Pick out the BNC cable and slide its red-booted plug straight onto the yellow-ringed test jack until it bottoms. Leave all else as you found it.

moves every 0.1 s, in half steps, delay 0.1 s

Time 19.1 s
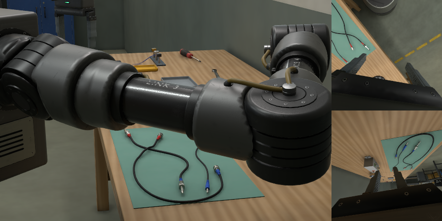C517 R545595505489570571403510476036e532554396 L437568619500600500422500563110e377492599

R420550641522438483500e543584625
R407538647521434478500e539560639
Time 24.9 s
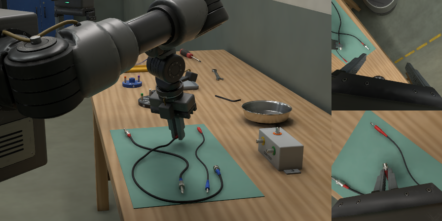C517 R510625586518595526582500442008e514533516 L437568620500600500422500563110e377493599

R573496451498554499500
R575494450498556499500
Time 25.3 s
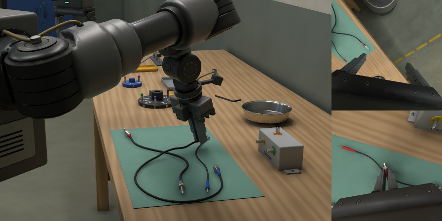C517 R524624577526595518555500416008e519533511 L437568620500600500422500563110e377493599

R574486449500552500500
R577484451500550500500
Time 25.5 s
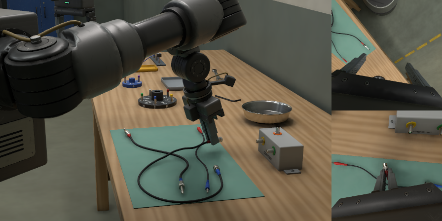C517 R531623572529595513540500408008e522533508 L437568620500600500422500563110e377493599

R575486459500540500500e513492482
R565492472498526499500e508494486
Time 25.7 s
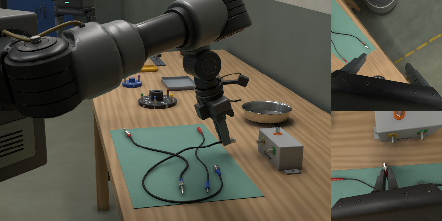C517 R539621568530595509525501403008e523533506 L437568620500600500422500563110e377493599

R547496485498512499500
R528498494
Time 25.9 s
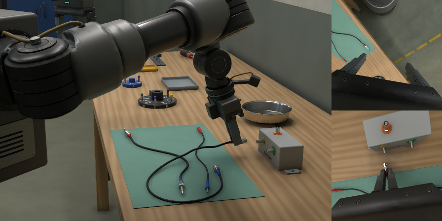C517 R544621566531595506520500402008e524533505 L437568620500600500422500563110e377493599

R512498500
hold
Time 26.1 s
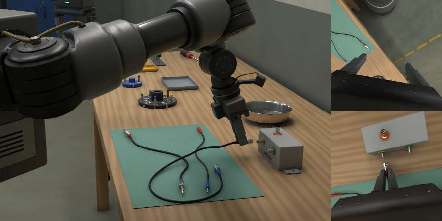C517 R546621566531595506520500402008e524533505 L437568620500600500422500563110e377493599

hold
R500500500
hold
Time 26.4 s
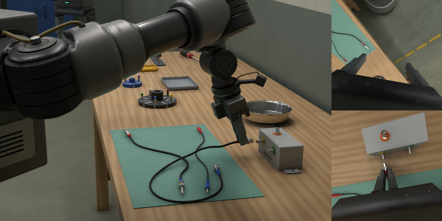C517 R546621566531595506520500402008e524533505 L437568620500600500422500563110e377493599

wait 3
R504502500500502500500
R510504504
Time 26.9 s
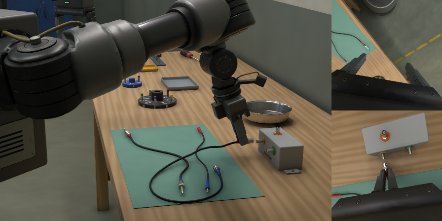C517 R546621566531595506520500402008e524533505 L437568620500600500422500563110e377493599

R511504505502502501500
R510502504
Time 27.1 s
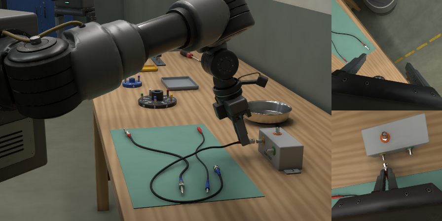C517 R547621566531595506519500402008e524533506 L437568620500600500422500563110e377493599

R509500501501502498500
R507500500
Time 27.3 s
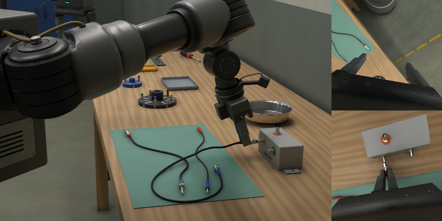C517 R548622567531595506519501402008e524534506 L437568620500600500422500563110e377493599

R507500500
R509500501
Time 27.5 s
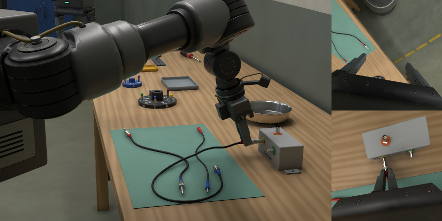C517 R548622567532595506518500402008e524534506 L437568620500600500422500563110e377493599

hold
hold
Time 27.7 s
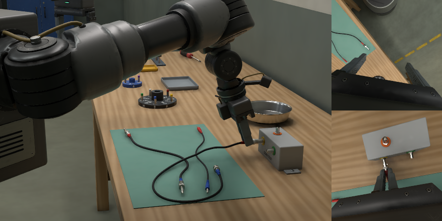C517 R549622567532595506518500402009e524534506 L437568620500600500422500563110e377493599

hold
R506500501
R511500502
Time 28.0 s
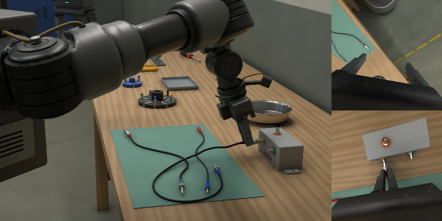C517 R549622567532595506518500402009e524534506 L437568620500600500422500563110e377493599

R515500502
R517500503
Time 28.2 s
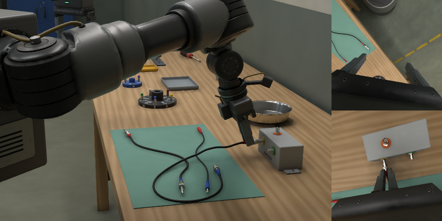C517 R550622567531595506518500402009e524534506 L436568620500600500422500563110e377493599

R521500504
R523500505
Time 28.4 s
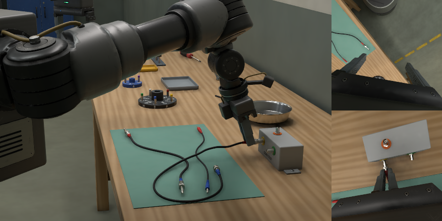C517 R550621567531595506519500402009e523535506 L436568619500600500422500563110e377493599

hold
R517500503
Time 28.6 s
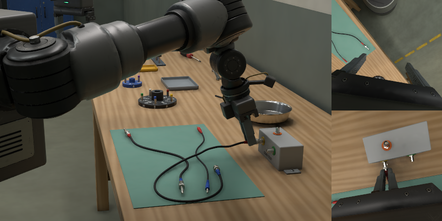C517 R551621567530595506519500402009e523535507 L436568619500600500422500563110e377493599

R517500503502500497500
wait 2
R512500503
R506500501
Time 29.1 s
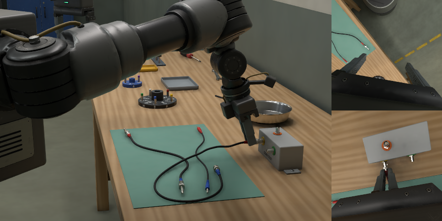C517 R551621567530595506519500402009e523535507 L436568619500600500422500563110e377493599

R502500501
R498500499
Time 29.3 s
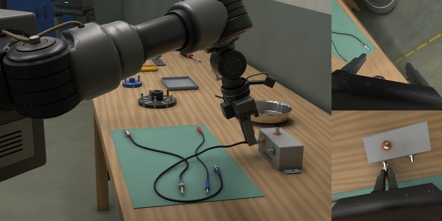C517 R551621567530595506519500402009e524535506 L436568620500600500422500563110e377493599

hold
hold
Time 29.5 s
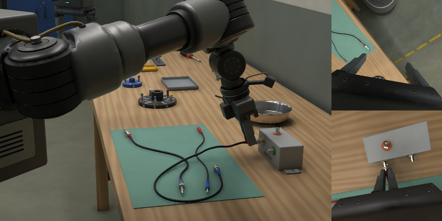C517 R551622567531595506519500402009e524534506 L437568620500600500422500563110e378493599

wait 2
R498500499500500500532
hold
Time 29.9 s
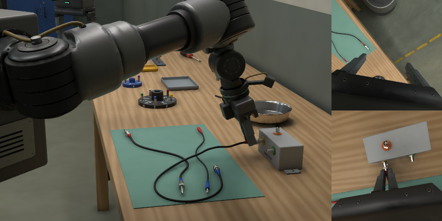C517 R551622567532595507519501402009e524534506 L437568620500600500422500563110e377493599

hold
hold
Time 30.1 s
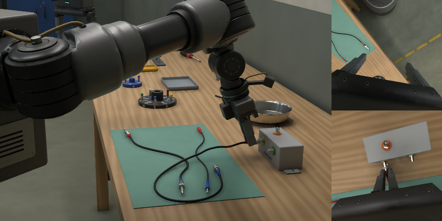C517 R551622567532595507519501402024e524534506 L437568620500600500422500563110e377493599

hold
hold
